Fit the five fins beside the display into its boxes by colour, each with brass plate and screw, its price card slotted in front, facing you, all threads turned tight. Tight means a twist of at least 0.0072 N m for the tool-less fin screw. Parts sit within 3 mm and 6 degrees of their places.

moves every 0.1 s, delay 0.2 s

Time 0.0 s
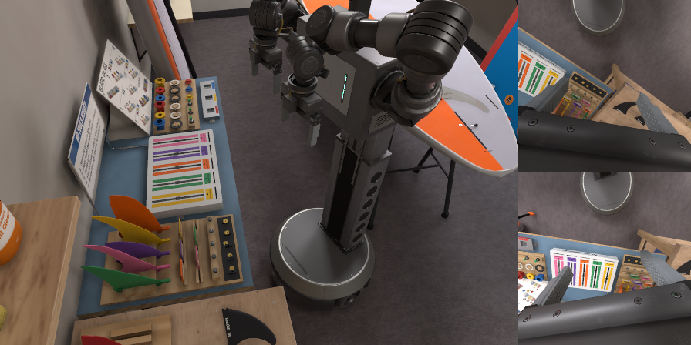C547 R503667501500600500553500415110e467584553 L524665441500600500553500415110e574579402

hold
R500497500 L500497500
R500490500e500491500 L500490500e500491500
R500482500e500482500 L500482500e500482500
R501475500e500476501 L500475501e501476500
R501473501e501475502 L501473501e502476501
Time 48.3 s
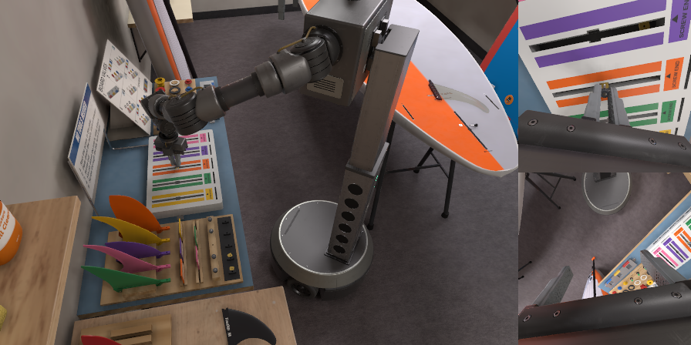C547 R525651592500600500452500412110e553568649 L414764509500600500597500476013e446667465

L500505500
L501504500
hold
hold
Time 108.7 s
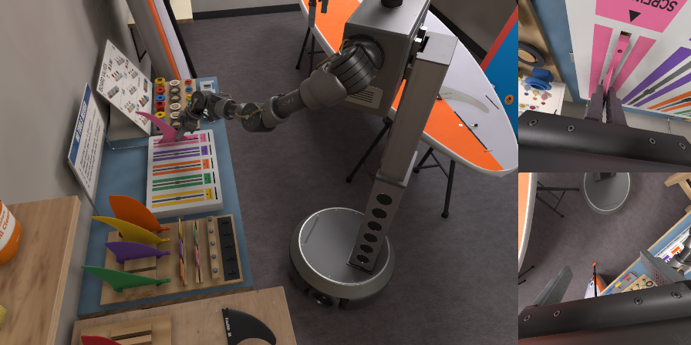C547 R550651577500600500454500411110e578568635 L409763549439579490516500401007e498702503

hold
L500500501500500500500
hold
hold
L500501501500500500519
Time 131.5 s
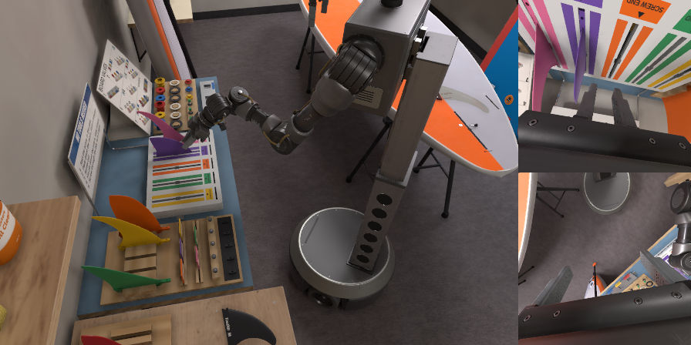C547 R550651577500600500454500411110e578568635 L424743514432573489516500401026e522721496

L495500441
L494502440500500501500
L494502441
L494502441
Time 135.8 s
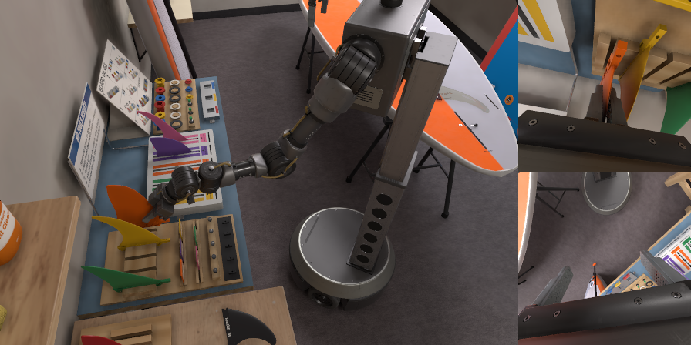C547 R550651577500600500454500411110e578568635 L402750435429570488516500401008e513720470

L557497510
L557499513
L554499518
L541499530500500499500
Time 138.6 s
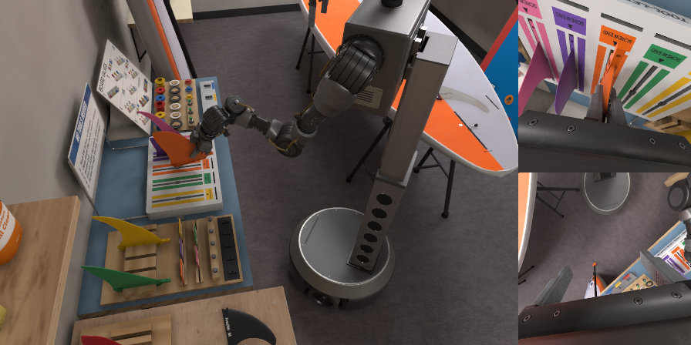C547 R550651577500600500454500411110e578568635 L432750509448585509516520403008e526722498

L501504501499500501500
L501501500
L501500499
L501500499
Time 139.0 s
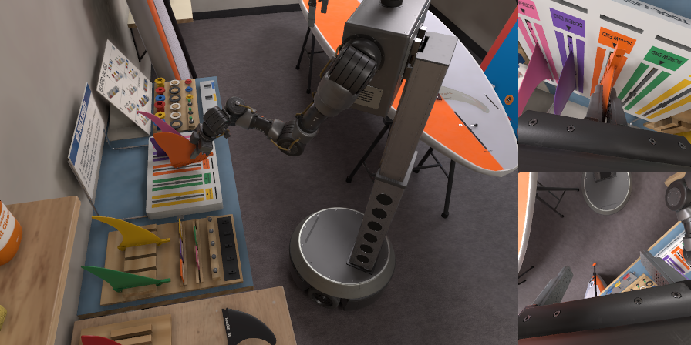C547 R550651577500600500454500411110e578568635 L432751509448585508516519403008e528722499

L500500498
hold
L500500500498500500500
L500501502496500499500
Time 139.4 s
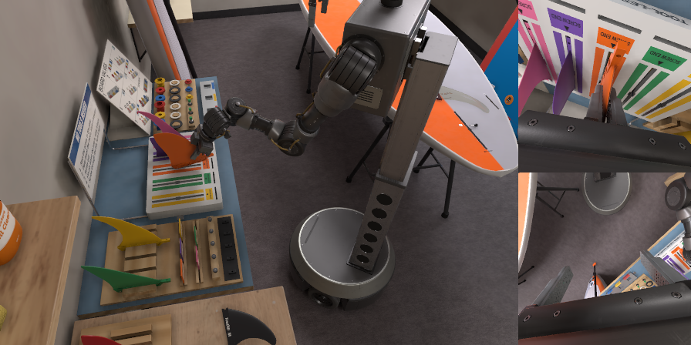C547 R550651577500600500454500411110e578568635 L432752509448585508516519403008e528723499

L499501505492500499500
L499501507489500498500
L499501507488500498500
L499502506490500498500
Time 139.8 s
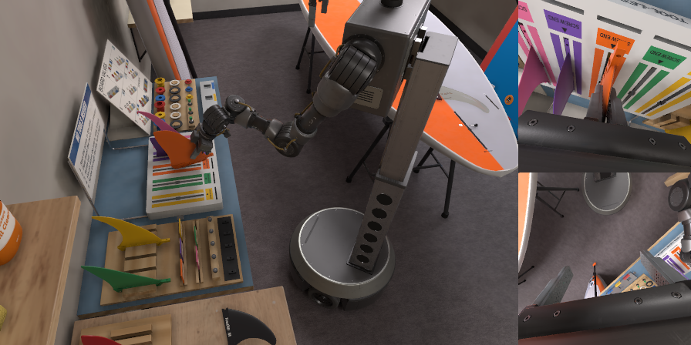C547 R550651577500600500454500411110e578568635 L432752510448586501516511402008e525722498

L500502504
hold
L500498500500500500500
L500498500
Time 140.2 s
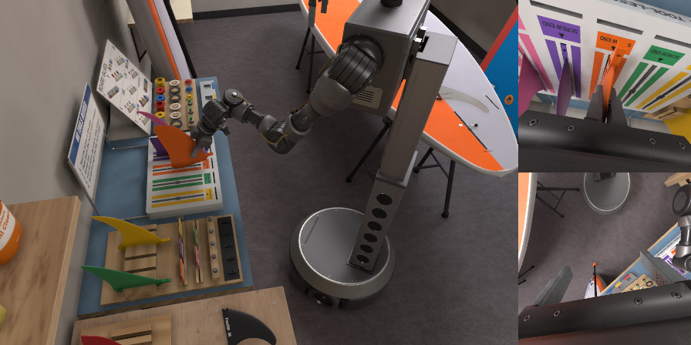C547 R550651577500600500454500411110e578568635 L432753512450586491517500401008e519719498

hold
L500502500
L500506501
L501508501
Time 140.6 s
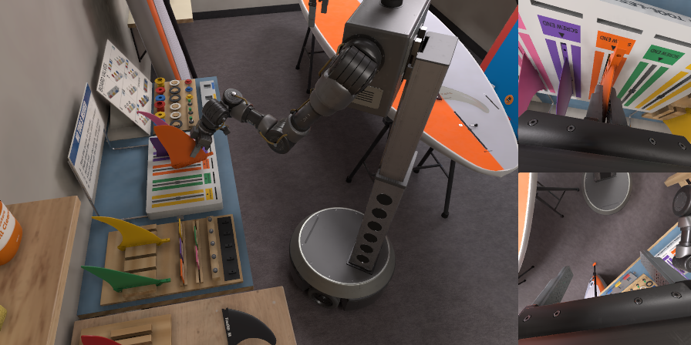C547 R550651577500600500454500411110e578568635 L431753512451587492516500401008e519719499

L501508500
L500505500
L498502500
L495500499
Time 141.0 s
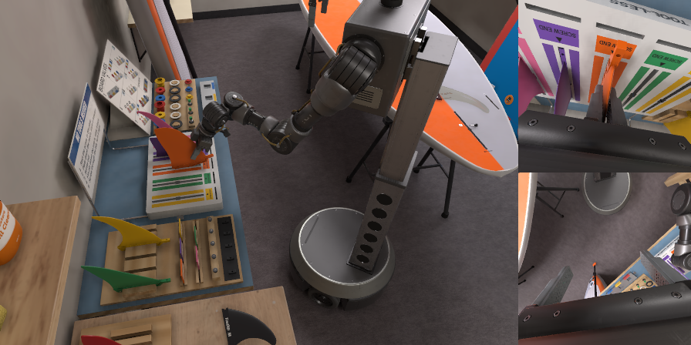C547 R550651577500600500454500411110e578568635 L431756512451587491516500401008e521720499

L492500499500500502500
L488501498499500504500
L485502498499500506500
L481502497499500508500
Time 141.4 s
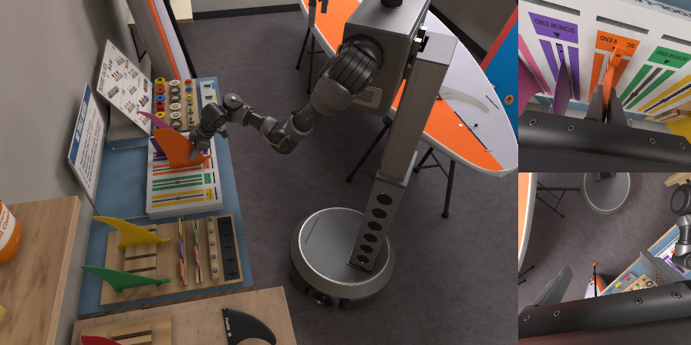C547 R550651577500600500454500411110e578568635 L429757512450586491517500401008e521720499

L482504497499500510500
L483505497498501511500
L486506498498501511500
L490506499499500510500
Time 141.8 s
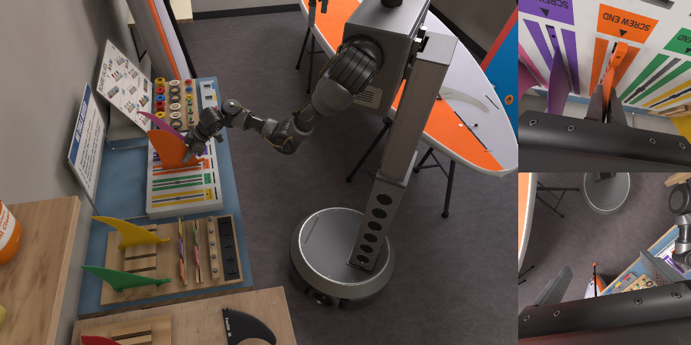C547 R550651577500600500454500411110e578568635 L422759511441580489517499401008e523720500

L494505499499500509500
L497505500499500507500
L499504501499500505500
L501502501500500503500
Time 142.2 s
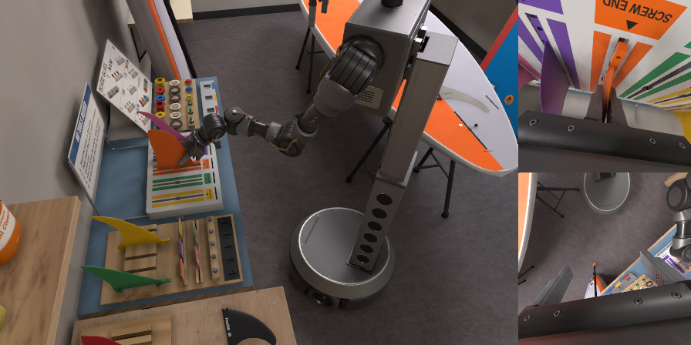C547 R550651577500600500454500411110e578568635 L418761510431571488517500401008e527722499

L500501501
hold
hold
hold
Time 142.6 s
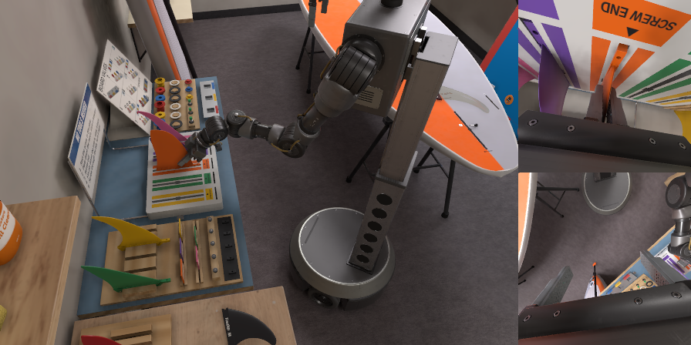C547 R550651577500600500454500411110e578568635 L418762510428568488517500401008e529723498

L499501501500500500500
L499501500500500501500
L498501500500500502500
L498501500
L499501500500501501500
L500501501500501501500
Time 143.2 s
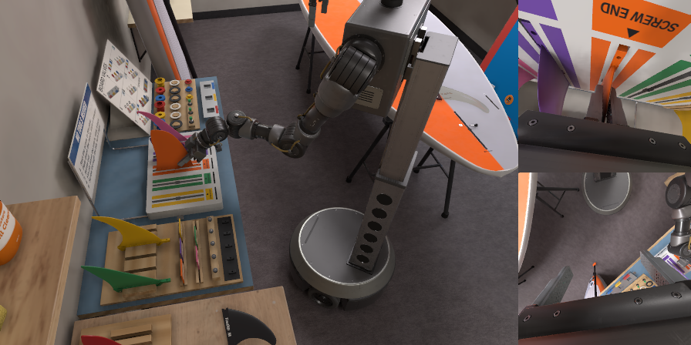C547 R550651577500600500454500411110e578568635 L417762510427567487517500401008e529723498

hold
hold
L500500501500500500500
hold
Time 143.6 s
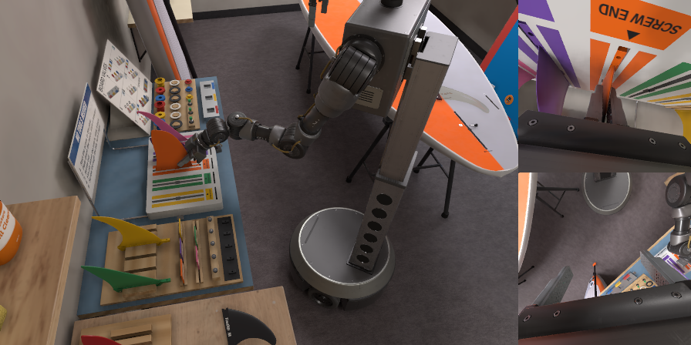C547 R550651577500600500454500411110e578568635 L417762510426566487517500401008e530724498

hold
L500500501500500499518
hold
L500500500
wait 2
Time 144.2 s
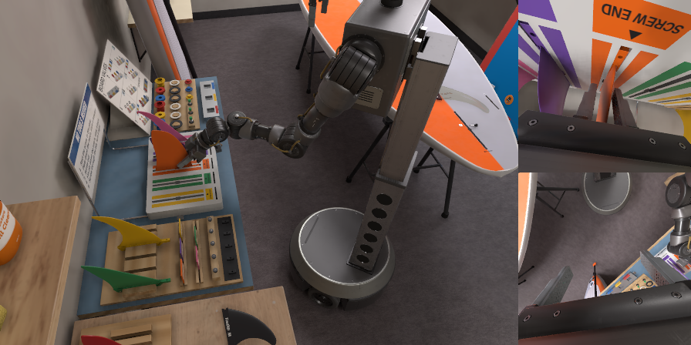C547 R550651577500600500454500411110e578568635 L417762510426566487516499401026e529724498

hold
hold
hold
hold
hold
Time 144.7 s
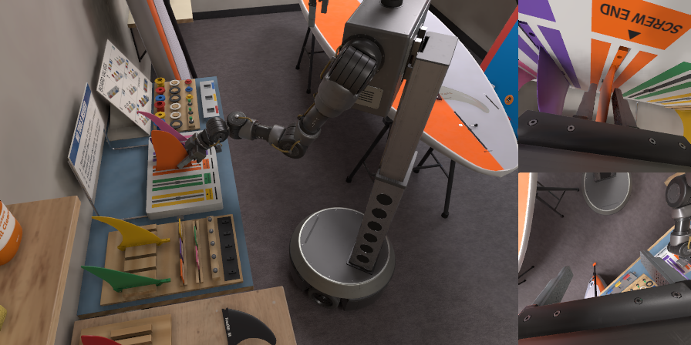C547 R550651577500600500454500411110e578568635 L417762510426566487516499401026e529724498

L501499500
L508493501
L517485503
L527476504
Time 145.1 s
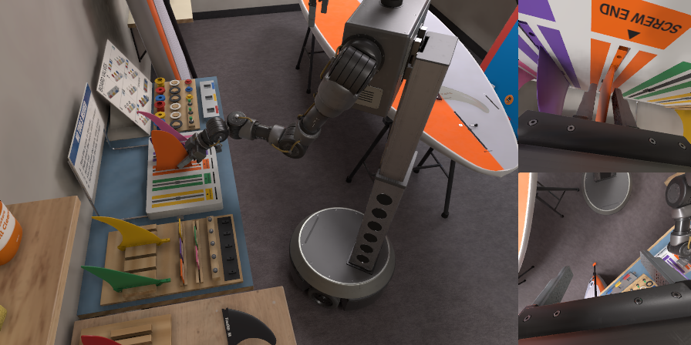C547 R550651577500600500454500411110e578568635 L418762510426566487517499401026e530724498

L532470503
L528475492500500498500
L518484477500500496500
L505493459501499495500
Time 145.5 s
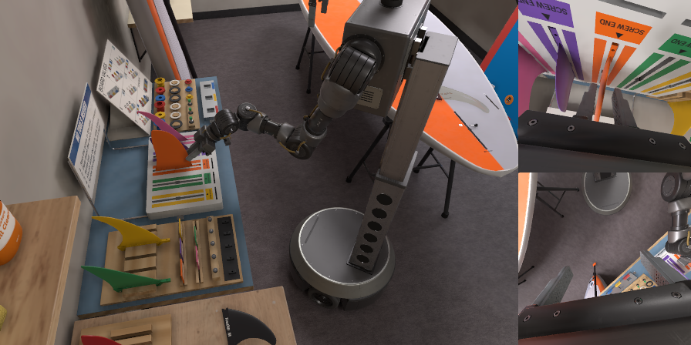C547 R550651577500600500454500411110e578568635 L428752511426566488516500401026e536726498

L498499448501499495500
L495501442501500495500
L495501442501500496500
L496500443
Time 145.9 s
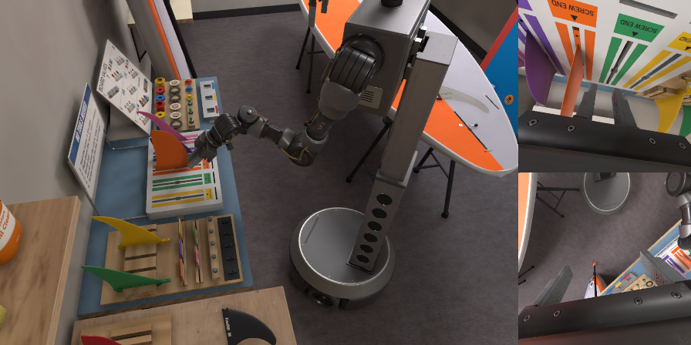C547 R550651577500600500454500411110e578568635 L431750494431571488516500401026e537728491

L496500443
L495500443
L495500443
L495500444
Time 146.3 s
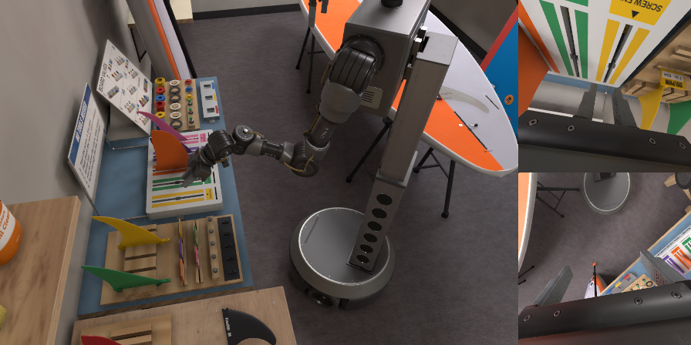C547 R550651577500600500454500411110e578568635 L428750468433573489517500401026e538730479

L495501444
L496501444e478493505
L496500444
L495500444
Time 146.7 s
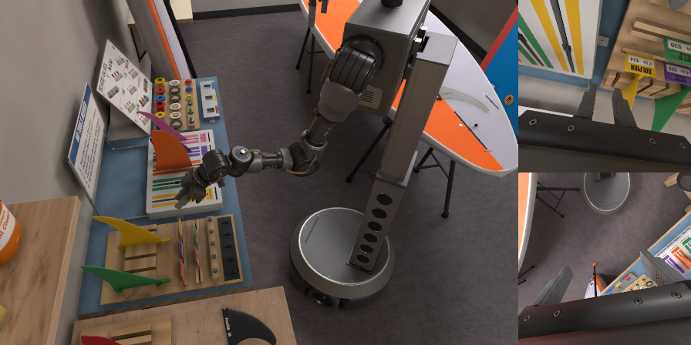C547 R550651577500600500454500411110e578568635 L426750444433573489517500401026e532728481

L495500443500500500500
L495500443
L496500443
L495499442
